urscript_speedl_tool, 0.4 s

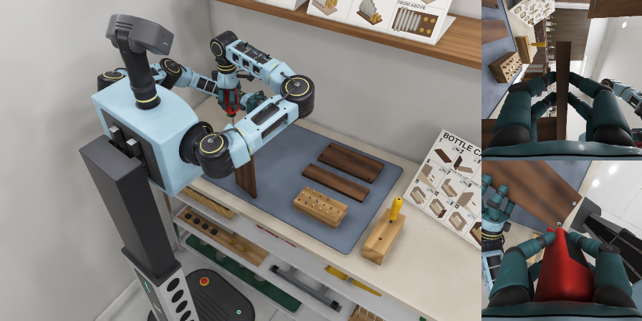R -102 860 1139, -1 100 -2, -22 -2 -97, 16, tips 20 -15 128, 19 17 129, -19 19 130, -19 -17 129. L 28 1010 1266, 70 -6 -71, -4 -100 5, 8, tips 18 12 130, 19 -12 130, -19 -13 130, -19 12 130. Base. Camera 1291, -6 71 71, 100 8 0

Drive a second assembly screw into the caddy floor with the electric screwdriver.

speedl(in_tool([0.000, 0.000, 0.000, 0.00, 0.00, 0.00]), a=5) # right
rq_move(255) # right
set_thumb([0.000, 0.000, 0.000]) # right
set_index([0.000, 0.000, 0.000]) # right
set_middle([0.000, 0.000, 0.000]) # right
set_ring([0.000, 0.000, 0.000]) # right
speedl(in_tool([0.000, 0.000, 0.000, 0.00, 0.00, 0.00]), a=5) # left
rq_move(255) # left
set_thumb([0.000, 0.000, 0.000]) # left
set_index([0.000, 0.000, 0.000]) # left
set_middle([0.000, 0.000, 0.000]) # left
set_ring([0.000, 0.000, 0.000]) # left
set_base([0.000, 0.000, 0.000])
